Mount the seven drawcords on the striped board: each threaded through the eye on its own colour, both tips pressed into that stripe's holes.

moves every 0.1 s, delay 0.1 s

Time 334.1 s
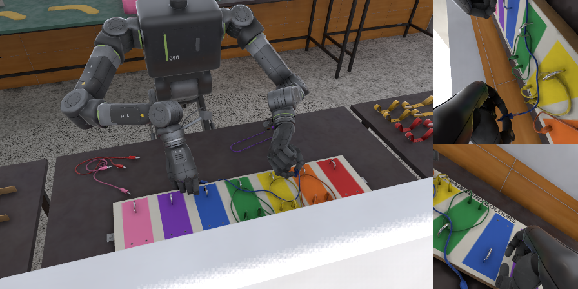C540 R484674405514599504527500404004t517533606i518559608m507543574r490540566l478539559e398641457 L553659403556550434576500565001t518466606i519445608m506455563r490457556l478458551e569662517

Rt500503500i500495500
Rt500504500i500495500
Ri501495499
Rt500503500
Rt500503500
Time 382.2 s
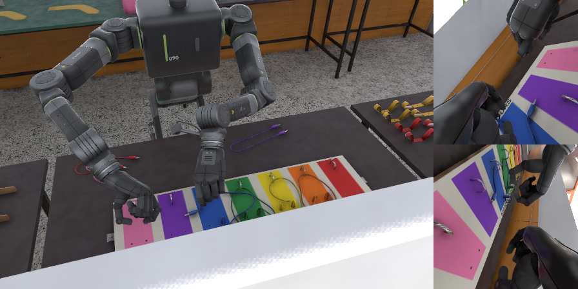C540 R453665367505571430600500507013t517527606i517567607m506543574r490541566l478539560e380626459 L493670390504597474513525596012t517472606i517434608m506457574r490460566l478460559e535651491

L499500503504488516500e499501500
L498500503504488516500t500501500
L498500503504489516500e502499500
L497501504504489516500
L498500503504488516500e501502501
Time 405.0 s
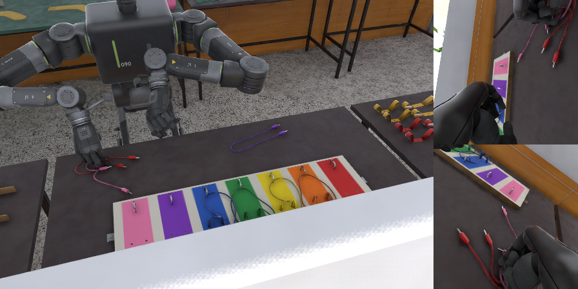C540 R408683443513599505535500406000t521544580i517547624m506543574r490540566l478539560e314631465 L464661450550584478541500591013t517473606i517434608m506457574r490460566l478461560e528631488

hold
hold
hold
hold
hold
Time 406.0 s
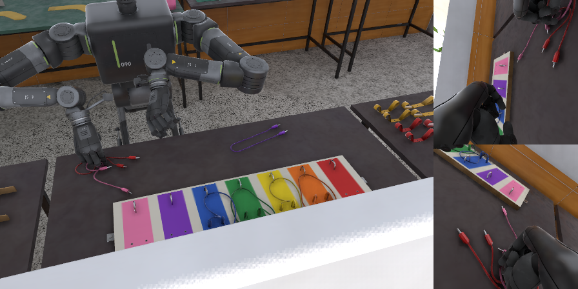C540 R408683443513599505535500406000t521544580i517547624m506543574r490540566l478539560e314631465 L464661450550584478541500591013t517473606i517434608m506457574r490460566l478461560e528631488

hold
hold
hold
hold
hold
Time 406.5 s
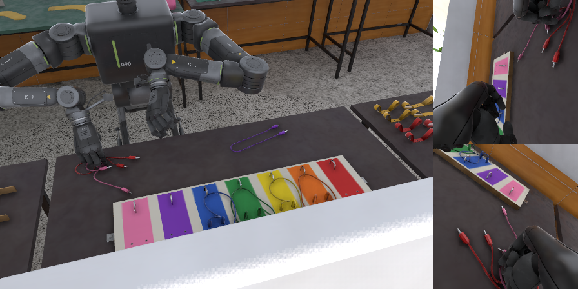C540 R408683443513599505535500406000t521544580i517547624m506543574r490540566l478539560e314631465 L464661450550584478541500591013t517473606i517434608m506457574r490460566l478461560e528631488

R499498501
R497499501
R496499501
R496499501
R497499500
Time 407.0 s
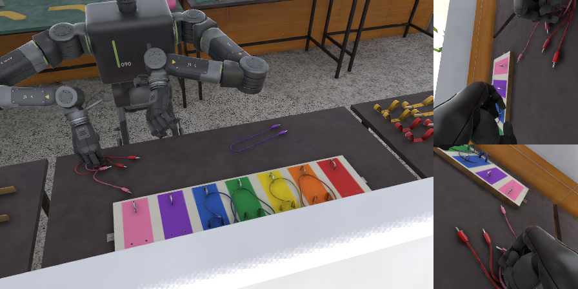C540 R407683442513599505535500406000t521544580i517547624m506543574r490540566l478539560e313631466 L464661450550584478541500591013t517473606i517434608m506457574r490460566l478461560e528631488

R497499500
R496499500
R496499501
R499498501500500499500
R501497501
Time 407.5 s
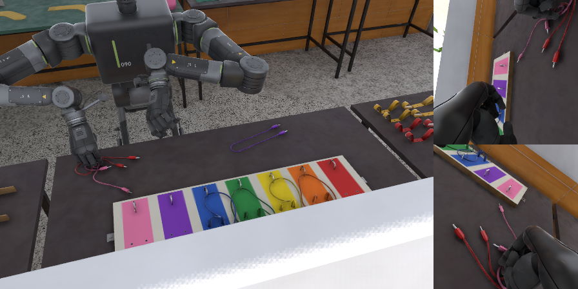C540 R405683442513599505535500406000t521544580i517547624m506543574r490540566l478539560e311630468 L464661450550584478541500591013t517473606i517434608m506457574r490460566l478461560e528631488

R502494501
R502490501
R500488499502499498500
R498488497503499494500
R494489493504498489500
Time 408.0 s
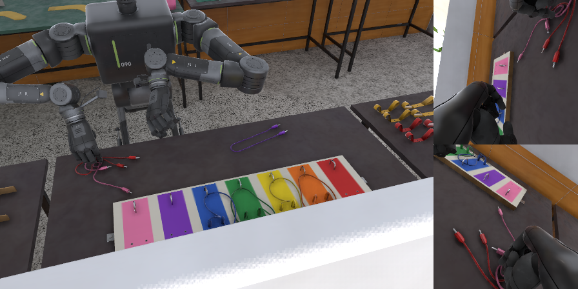C540 R405680442516599507536501407000t521544580i517547624m506543574r490540566l478539560e310629468 L464661450550584478541500591013t517473606i517434608m506457574r490460566l478461560e528631488

R491491491506497486500
R489492490507496484500
R490492489507496483500
R492492491505497485500
R494494493504498488500
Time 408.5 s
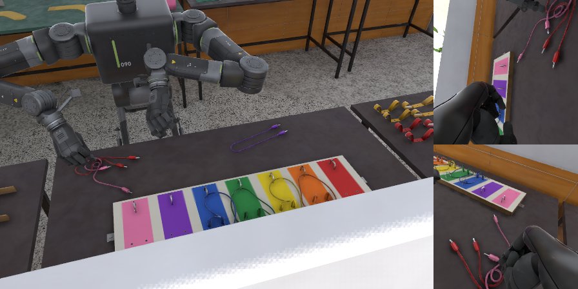C540 R402676437539590519541501409000t521544580i517547624m506543574r490540566l478539560e301624480 L464661450550584478541500591013t517473606i517434608m506457574r490460566l478461560e528631488

R497496497
R499498499
hold
hold
hold
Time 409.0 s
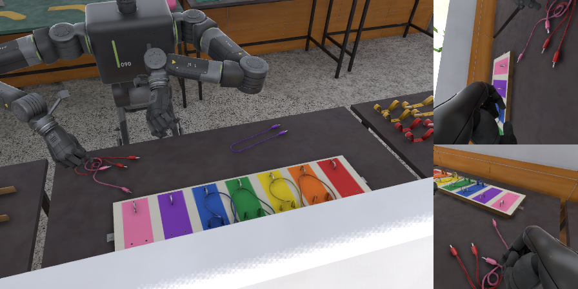C540 R401674436545586522543500410000t521544580i517547624m506543574r490540566l478539560e299623483 L464661450550584478541500591013t517473606i517434608m506457574r490460566l478461560e528631488

Rt500500502i499504501
Rt500498517i498517504
Rt497481538i497537504
Rt495458541i498548501l501500500
Rt495448525i500542496
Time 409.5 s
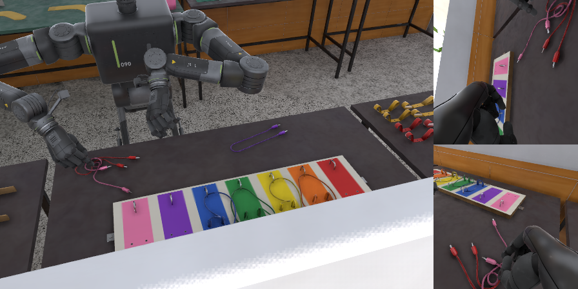C540 R401674436545587522542500409018t518528617i515580629m506543574r490540566l478539560e299623483 L464661450550584478541500591013t517473606i517434608m506457574r490460566l478461560e528631488

Rt497460507
Rt499481499
Rt500493499i500503499
hold
Rt500508501i500495502
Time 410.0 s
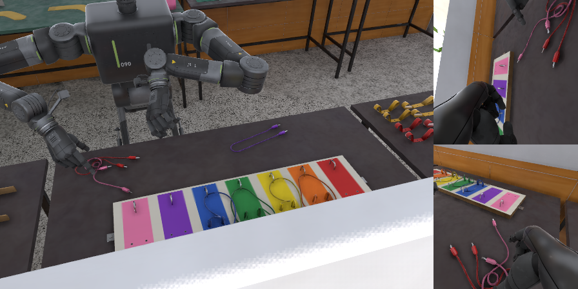C540 R401674436545587522542500409071t515488623i515605624m506543574r490540566l478539560e299623483 L464661450550584478541500591013t517473606i517434608m506457574r490460566l478461560e528631488

Rt500514501i500489501
Rt500514501i500489501
Ri500488496
Ri500488489
Rt500500497i501487483
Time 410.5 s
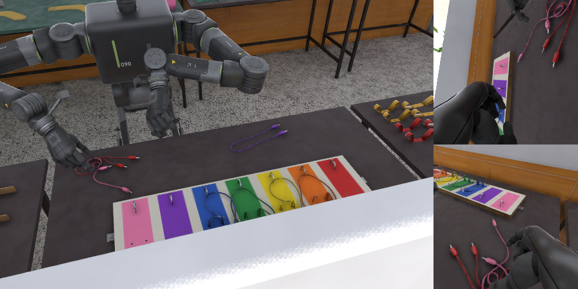C540 R401674436545587522543500409047t515504626i515589624m506543574r490540566l478539560e299623483 L464661450550584478541500591013t517473606i517434608m506457574r490460566l478461560e528631488

Rt500504493i501490486
Rt501510486i501490493
Rt500511484i501490498
Rt500511488i500495500
Rt501510494i501495500
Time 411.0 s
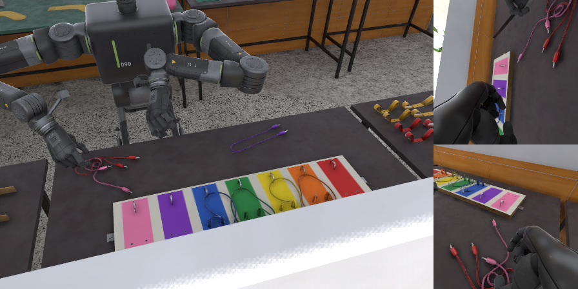C540 R401674436545587522543500409027t516515610i517571608m506543574r490540566l478539560e299623483 L464661450550584478541500591013t517473606i517434608m506457574r490460566l478461560e528631488

Rt501510498i500497500
Rt500499499i501497499
Rt500499499i501495498m500500497r500500498l501501498
Rt500499500i500499500m500501500r499500500l501500500
Ri499501501m500500501r500500501
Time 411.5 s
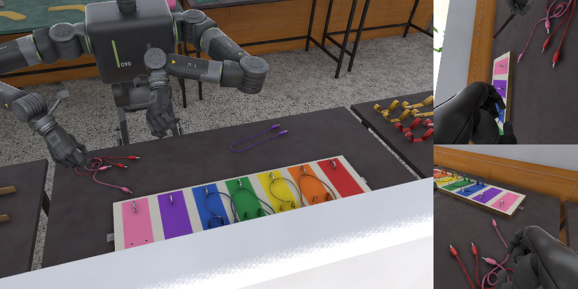C540 R401674436545587522542500409018t517522606i518565607m506543573r490540565l479539559e299623483 L464661450550584478541500591013t517473606i517434608m506457574r490460566l478461560e528631488

Rt500504500i499502501r500500501
Rt500501500
Rt500502499i500497499m500500499r500500499l500500499
Rt501502500i500501500m500501500r500501500l499500500
R502502502500502500500t500502500i500499500l500500499
R505508504500506500500i500501500m500500501r500500501l500500501
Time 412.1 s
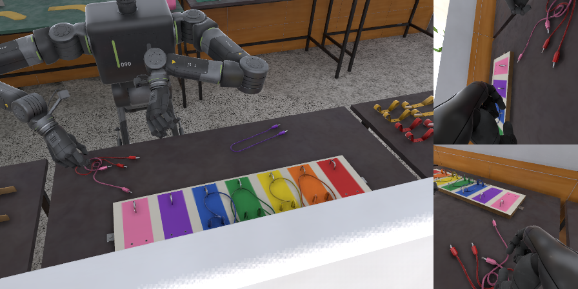C540 R401674436545587522543500409015t517525606i517566607m506543574r490540566l479539559e299623483 L464661450550584478541500591013t517473606i517434608m506457574r490460566l478461560e528631488

R507512506500509500500t500501500l501500500
R508512506499509500500
R506508504499507500500
R504504503r500500499
hold
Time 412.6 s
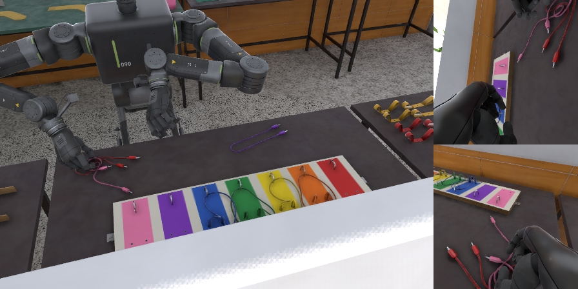C540 R404680437548587516531500405013t517527606i517567607m506543575r490540567l479539559e300625482 L464661450550584478541500591013t517473606i517434608m506457574r490460566l478461560e528631488

hold
hold
R508503501500504500500t500501500i500499500
R515507500500507500500t500503499i500497499m500500498r500500498l500500499e511509484
R518510500500507500500t500501500i500499500m500500499r499500500l500500501
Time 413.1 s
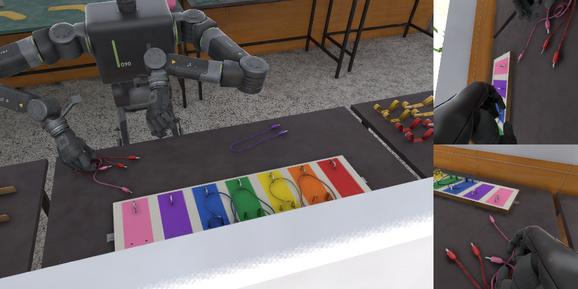C540 R406681437548586514527500404013t517527606i517567607m506543575r490540566l479539559e301626481 L464661451550584478541500591013t517473606i517434608m506457574r490460566l478461560e528631488

R514511500500505500500t500502499i500498499r500500499l500501500
R508512501t500501501i500499501m500500501r500500501l500500501
R502511501t500501500i500499500
R500507501t501503499i501497499m500500498r500500499l500500499
Rt501500500i500499500m500501500r500500501l501500500
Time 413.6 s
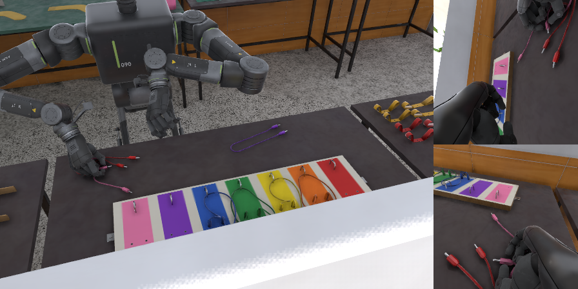C540 R410687437549586511522500402009t517530606i518564607m506543574r490540566l479539560e305632475 L464661450550584478541500591013t517473606i517434608m506457574r490460566l478461560e528631488

Rm500500501
Rt500501501i500499501r500500501l500500501
Rt499504501i500496501m500500501
Ri501495500
Rt500504500i501495500
